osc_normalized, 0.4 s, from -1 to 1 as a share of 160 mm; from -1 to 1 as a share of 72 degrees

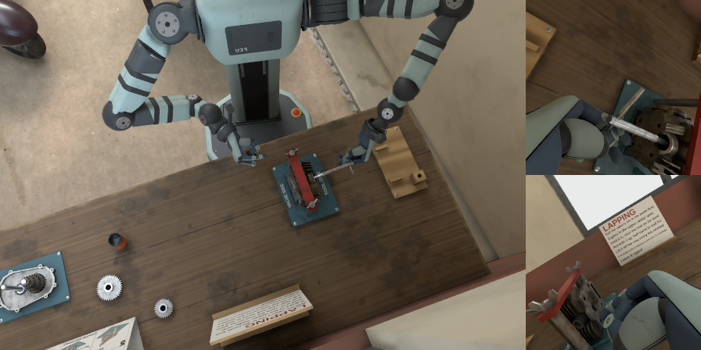R 378 -14 101, 28 94 -17, 96 -29 -1, 0, tips 17 37 67, 15 40 104, 5 37 62, -8 34 55. L 432 201 119, 18 -94 -29, -42 -33 84, 0, tips 12 -52 97, 19 -36 103, 4 -25 95, -9 -37 46. Base. Camera 834 -45 1335, -31 2 -95, 13 99 -2

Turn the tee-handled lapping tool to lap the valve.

[0.000, -0.007, 0.000, 0.000, 0.000, 0.000, 1.00, 0.000, 0.000, 0.000, 0.000, 0.000, 0.000, 0.000, 0.000, 0.000, 0.000, 0.000, 0.000, 0.010, -0.018, 0.062, -0.129, 0.645, 0.197, 1.00, 0.000, 0.000, 0.000, 0.000, 0.000, 0.000, 0.000, 0.000, 0.000, 0.000, 0.000, 0.000, 0.000, 0.000, 0.000]
